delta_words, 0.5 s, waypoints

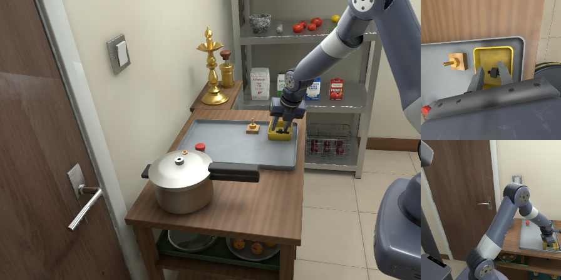R 185 603 1045, -20 92 32, 98 21 1, 34. Base. Camera 1486, -5 52 86, 99 10 0

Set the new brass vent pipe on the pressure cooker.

R left 16 up 55 away 5 tipnear 6 ccw 5 tipright 5 open 9 B500500500
